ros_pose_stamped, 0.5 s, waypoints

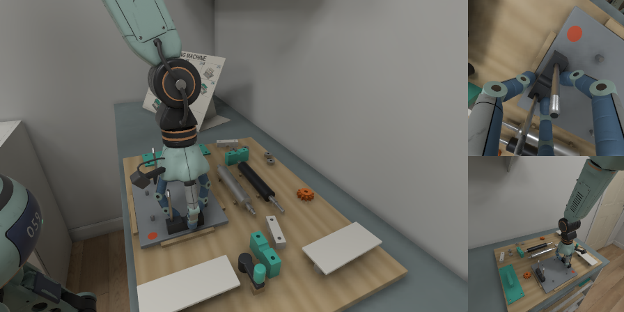R 387 -134 897, 0 -13 -99, 0 99 -13, 36, tips 0 -25 151, 23 13 147, -23 13 147. Base. Camera 308 -504 1237, 37 79 -49, 91 -41 3
pose: {position: {x: 0.3871, y: -0.1344, z: 0.8968}, orientation: {x: -0.001, y: -0.998, z: 0.065, w: 0.000}}
gripper: {position: 0.0362}
thumb: {thumb_x: 0.0000, thumb_y: -0.0251, thumb_z: 0.1506}
index: {index_x: 0.0232, index_y: 0.0130, index_z: 0.1467}
middle: {middle_x: -0.0234, middle_y: 0.0130, middle_z: 0.1469}
base: {forward: 0.0000, left: 0.0000, turn_left: 0.000}

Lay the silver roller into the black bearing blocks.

pose: {position: {x: 0.4177, y: -0.1175, z: 0.9789}, orientation: {x: -0.166, y: -0.985, z: 0.050, w: 0.008}}
gripper: {position: 0.0564}
thumb: {thumb_x: 0.0000, thumb_y: -0.0365, thumb_z: 0.1471}
index: {index_x: 0.0309, index_y: 0.0183, index_z: 0.1465}
middle: {middle_x: -0.0318, middle_y: 0.0188, middle_z: 0.1467}
base: {forward: -0.0002, left: -0.0002, turn_left: 0.000}
